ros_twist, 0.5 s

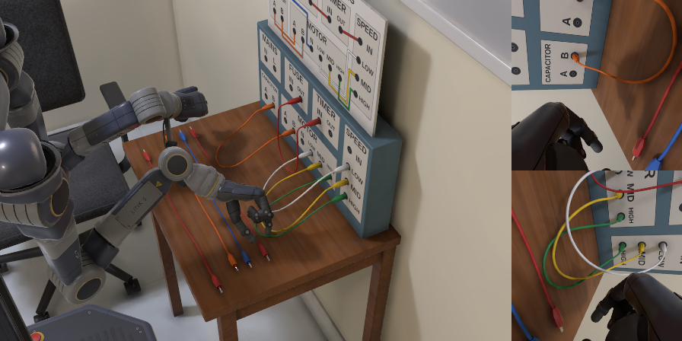R 487 -211 66, 9 -69 -72, 99 12 1, 11, tips 16 28 124, 15 66 125, 7 43 74, -10 40 66, -21 39 59. L 488 232 70, 6 68 -73, -100 8 -1, 11, tips 15 -28 124, 15 -65 125, 6 -43 74, -10 -40 66, -22 -39 59. Base. Camera 137 -1064 1120, 27 67 -69, 91 -41 -3

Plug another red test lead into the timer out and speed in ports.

right_twist: {linear: {x: 0.011, y: 0.001, z: 0.002}, angular: {x: 0.00, y: 0.02, z: -0.13}}
right_gripper: {position: 0.011}
right_thumb: {thumb_x: 0.000, thumb_y: 0.000, thumb_z: 0.000}
right_index: {index_x: 0.000, index_y: 0.000, index_z: 0.000}
right_middle: {middle_x: 0.000, middle_y: 0.000, middle_z: 0.000}
right_ring: {ring_x: 0.000, ring_y: 0.000, ring_z: 0.000}
right_little: {little_x: 0.000, little_y: 0.000, little_z: 0.000}
left_twist: {linear: {x: 0.011, y: 0.001, z: -0.006}, angular: {x: 0.01, y: 0.01, z: 0.10}}
left_gripper: {position: 0.011}
left_thumb: {thumb_x: 0.000, thumb_y: 0.000, thumb_z: 0.000}
left_index: {index_x: 0.000, index_y: 0.000, index_z: 0.000}
left_middle: {middle_x: 0.000, middle_y: 0.000, middle_z: 0.000}
left_ring: {ring_x: 0.000, ring_y: 0.000, ring_z: 0.000}
left_little: {little_x: 0.000, little_y: 0.000, little_z: 0.000}
cmd_vel: {linear: {x: 0.000, y: 0.000}, angular: {z: 0.000}}
